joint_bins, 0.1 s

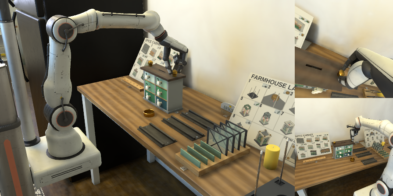R joints 0 2 95 -27 55 6, 663 -8 234, 1 0 -100, 97 -25 1, 11, tips 21 44 177, 22 89 178, 9 63 99, -14 59 88, -31 57 80. Torso joints 363. Base. Camera -218 -1162 694, 48 78 -39, 85 -53 -2

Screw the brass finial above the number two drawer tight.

128 128 128 128 128 128 32 127 127 128 128 129 128 128 128 128 128 128 128 128 128 128 128 128 128 128
